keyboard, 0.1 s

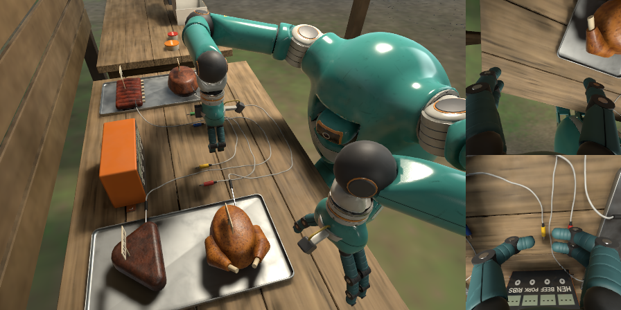R -62 550 622, -4 100 0, 25 1 -97, 24, tips 0 -21 129, 12 20 130, -12 20 130. L 161 502 252, 0 100 0, -51 0 86, 126, tips 0 75 145, 12 -74 147, -12 -74 147. Base. Camera 641, -1 69 72, 100 1 0

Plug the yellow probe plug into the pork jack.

R> a6 f13 s1
